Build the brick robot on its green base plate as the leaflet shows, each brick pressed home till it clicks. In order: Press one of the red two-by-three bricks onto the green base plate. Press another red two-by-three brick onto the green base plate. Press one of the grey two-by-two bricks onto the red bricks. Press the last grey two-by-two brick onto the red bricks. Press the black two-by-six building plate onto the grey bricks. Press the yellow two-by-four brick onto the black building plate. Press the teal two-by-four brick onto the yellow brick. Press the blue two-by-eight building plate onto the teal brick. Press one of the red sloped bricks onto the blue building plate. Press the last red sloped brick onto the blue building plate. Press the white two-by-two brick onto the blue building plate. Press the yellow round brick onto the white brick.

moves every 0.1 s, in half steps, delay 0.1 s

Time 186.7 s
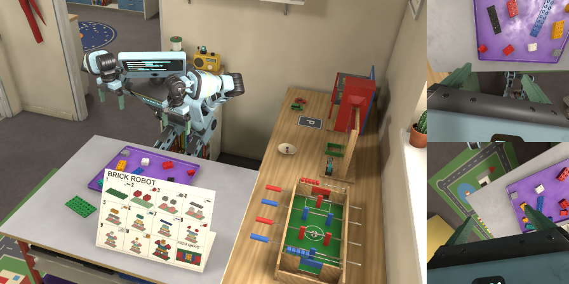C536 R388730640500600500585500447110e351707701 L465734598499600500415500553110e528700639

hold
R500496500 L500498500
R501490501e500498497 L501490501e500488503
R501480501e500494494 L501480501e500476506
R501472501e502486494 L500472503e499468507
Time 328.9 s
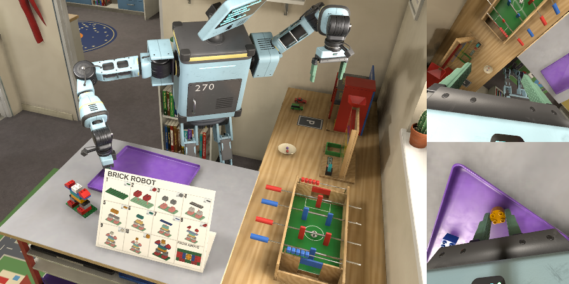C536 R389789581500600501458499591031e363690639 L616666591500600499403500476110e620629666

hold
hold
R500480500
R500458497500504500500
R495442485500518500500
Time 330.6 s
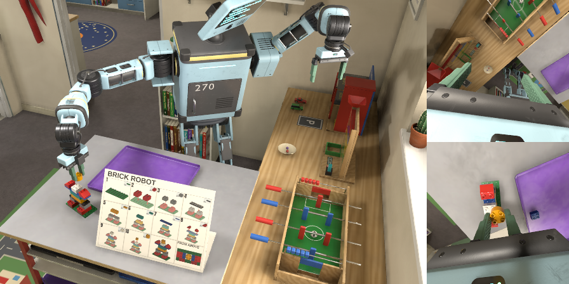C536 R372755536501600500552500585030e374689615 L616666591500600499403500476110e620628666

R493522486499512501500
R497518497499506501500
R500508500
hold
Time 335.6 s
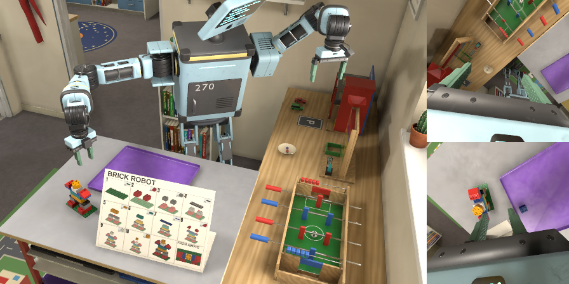C536 R380742550500600499560501580044e367687627 L616666591500600499403500476110e620628666

R527496545
R518498532
R510500516
hold
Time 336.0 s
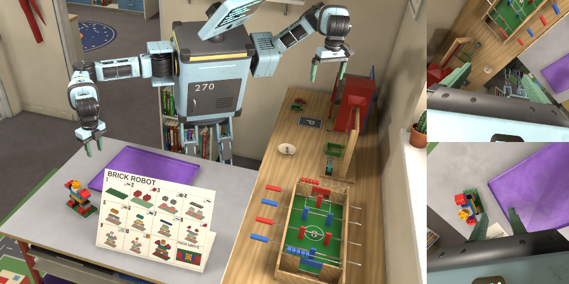C536 R386740561500600499560500580044e364687635 L616666591500600499403500476110e620628666

R500500500500500500500
R500500500
hold
hold
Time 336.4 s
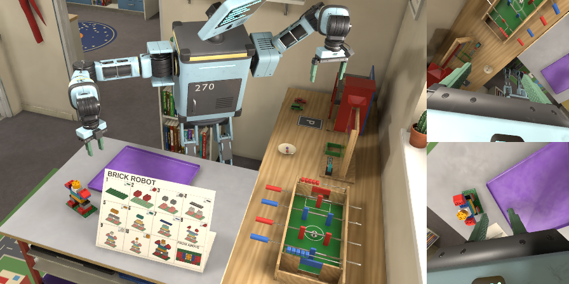C536 R387740561500600499560500580044e364687636 L616666591500600499403500476110e620628666

hold
hold
hold
hold
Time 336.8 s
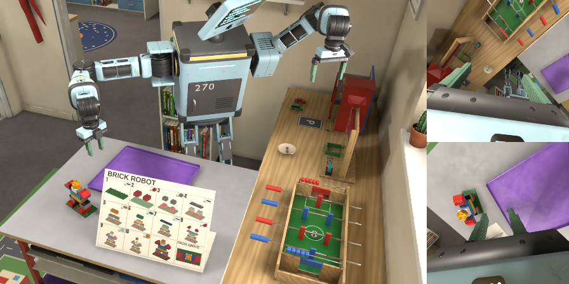C536 R387740561500600499560500580044e364687636 L616666591500600499403500476110e620628666

done
